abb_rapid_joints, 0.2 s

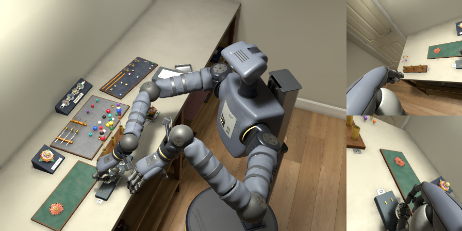R joints 82 10 -88 75 45 -76 74, 656 17 59, 3 0 -100, 100 -6 3, 20, tips 17 22 107, 17 70 108, 6 45 63, -10 43 56, -22 41 51. L joints 110 57 -68 98 82 -99 39, 532 301 374, 0 0 -100, -100 0 0, 96, tips 15 12 123, 21 -106 124, 4 -106 125, -13 -107 122, -28 -104 102. Torso joints 658. Base. Camera 676 1072 1420, -20 -69 -69, -96 27 1
T_ROB_R: MoveAbsJ [81.6,10.3,-87.7,75.2,44.9,-75.5,73.9], vmax, fine, tool0;
T_ROB_R: g_MoveTo 20.0;
T_ROB_R: Set_thumb [17.0,22.4,106.7];
T_ROB_R: Set_index [17.0,69.9,108.3];
T_ROB_R: Set_middle [6.4,44.8,62.6];
T_ROB_R: Set_ring [-10.0,43.2,55.8];
T_ROB_R: Set_little [-21.7,41.4,50.8];
T_ROB_L: MoveAbsJ [109.8,56.8,-67.8,97.8,81.7,-98.8,38.6], vmax, fine, tool0;
T_ROB_L: g_MoveTo 96.0;
T_ROB_L: Set_thumb [15.1,12.0,123.1];
T_ROB_L: Set_index [21.1,-105.7,124.2];
T_ROB_L: Set_middle [4.0,-106.2,125.3];
T_ROB_L: Set_ring [-12.5,-106.9,121.5];
T_ROB_L: Set_little [-28.1,-104.4,102.2];
Set_torso [658.2];
Set_base [0.0,0.0,0.0];

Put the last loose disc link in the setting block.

T_ROB_R: MoveAbsJ [80.5,8.6,-89.1,71.8,43.9,-72.7,74.3], vmax, fine, tool0;
T_ROB_R: g_MoveTo 4.7;
T_ROB_R: Set_thumb [17.0,25.8,105.2];
T_ROB_R: Set_index [17.9,65.0,106.5];
T_ROB_R: Set_middle [6.5,44.9,62.5];
T_ROB_R: Set_ring [-10.1,43.5,55.6];
T_ROB_R: Set_little [-21.1,40.5,51.4];
T_ROB_L: MoveAbsJ [109.7,56.9,-67.8,98.0,81.7,-98.7,38.7], vmax, fine, tool0;
Set_torso [659.1];
Set_base [-0.3,0.0,0.0];
